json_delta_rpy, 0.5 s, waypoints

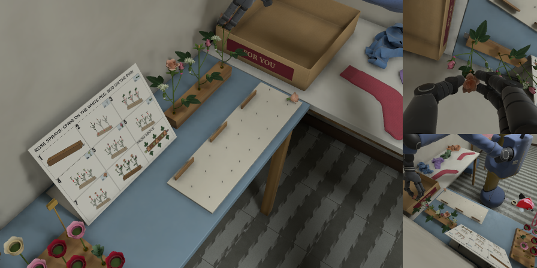R 220 -1184 265, 39 -30 -87, 60 80 0, 21, tips 0 -22 176, 15 20 178, -15 21 178. Base. Camera 730 -60 1183, -22 -58 -78, -94 35 0

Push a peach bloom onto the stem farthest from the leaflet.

{"arm": {"position": {"x": 0.3, "y": -0.5, "z": 3.2}, "grip": 0.04, "thumb": {"thumb_x": 0.0, "thumb_y": 3.6, "thumb_z": -1.0}, "index": {"index_x": 0.0, "index_y": -3.1, "index_z": -0.9}, "middle": {"middle_x": 0.0, "middle_y": -3.3, "middle_z": -0.8}}}
